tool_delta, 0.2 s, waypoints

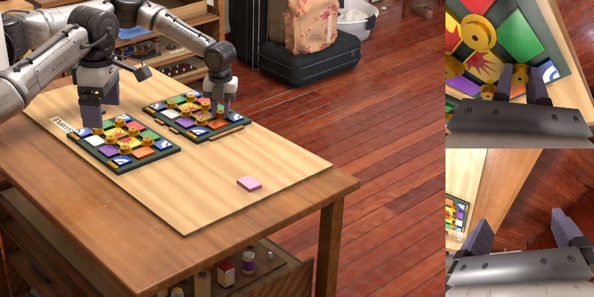R -246 633 1281, 0 100 0, -19 0 -98, 94. L -13 943 1898, 0 100 0, 99 0 -17, 25. Base. Camera 991, 0 49 87, 100 1 0

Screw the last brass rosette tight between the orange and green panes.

R500500500 L501500500500500550491 B500500500
